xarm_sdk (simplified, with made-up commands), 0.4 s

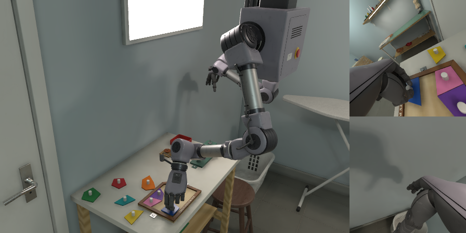R 479 -387 1079, 6 1 -100, 78 -62 4, 96, tips 15 -12 123, 26 105 124, 5 106 125, -16 106 122, -40 102 103. L 136 462 882, -3 1 -100, 39 -92 -2, 5, tips 16 -38 123, 22 -60 124, 5 -57 124, -12 -43 56, -28 -40 51. Base. Camera -421 1202 1671, 55 -73 -41, -80 -61 2
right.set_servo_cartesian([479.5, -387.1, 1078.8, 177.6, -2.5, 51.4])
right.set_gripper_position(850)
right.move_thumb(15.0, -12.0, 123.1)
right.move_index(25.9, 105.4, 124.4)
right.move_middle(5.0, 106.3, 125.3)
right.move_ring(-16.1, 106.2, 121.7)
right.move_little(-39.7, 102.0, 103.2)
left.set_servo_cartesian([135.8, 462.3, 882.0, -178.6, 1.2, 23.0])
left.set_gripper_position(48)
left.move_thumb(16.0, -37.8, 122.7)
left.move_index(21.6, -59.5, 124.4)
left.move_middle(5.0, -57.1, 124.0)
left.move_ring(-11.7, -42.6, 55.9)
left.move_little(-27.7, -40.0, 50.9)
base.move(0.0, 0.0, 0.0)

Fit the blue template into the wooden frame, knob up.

right.set_servo_cartesian([479.6, -387.1, 1078.9, 177.6, -2.5, 51.4])
left.set_servo_cartesian([133.1, 464.2, 876.5, -178.6, 1.2, 22.6])
left.set_gripper_position(0)
left.move_thumb(15.7, -44.1, 120.8)
left.move_index(21.6, -56.3, 123.4)
left.move_middle(5.0, -52.8, 122.2)
left.move_ring(-11.6, -42.6, 55.8)
left.move_little(-27.5, -40.0, 50.9)
base.move(0.0, 0.1, 0.0)
